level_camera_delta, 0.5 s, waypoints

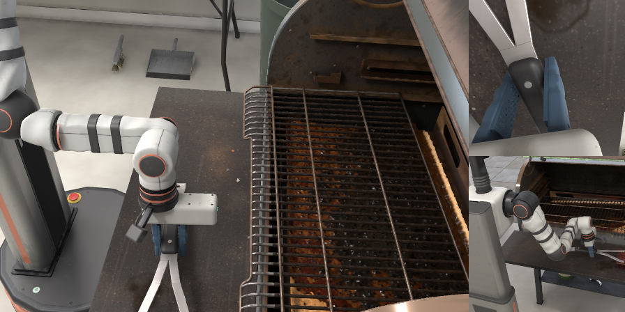R -107 757 549, 0 99 -16, -100 0 0, 32. Camera 805, 3 69 73, 100 -4 0

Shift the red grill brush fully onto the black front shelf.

R498485500499500500490
